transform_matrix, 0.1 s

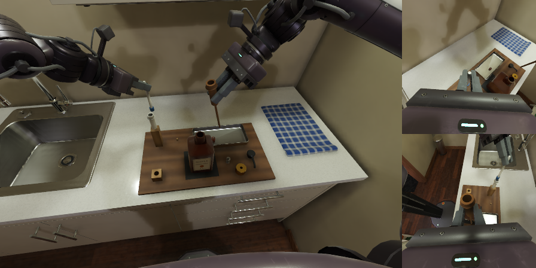R 479 -88 347, -11 66 -74, 98 18 1, 19. L 590 106 316, 51 -55 -66, -74 -68 0, 7. Base. Camera 133 -10 611, 64 -8 -76, -12 -99 0
right matrix: -0.135 0.984 -0.112 0.479 0.729 0.176 0.662 -0.088 0.671 0.008 -0.741 0.347; gripper: 0.019
left matrix: 0.448 -0.735 0.508 0.590 -0.488 -0.678 -0.550 0.106 0.749 -0.001 -0.662 0.316; gripper: 0.007
base: 0.000 0.000 0.000

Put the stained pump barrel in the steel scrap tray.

right matrix: -0.350 0.921 -0.172 0.481 0.821 0.389 0.417 -0.112 0.451 0.005 -0.892 0.328; gripper: 0.013
left matrix: 0.459 -0.721 0.520 0.599 -0.476 -0.693 -0.541 0.118 0.750 0.001 -0.661 0.308; gripper: 0.000
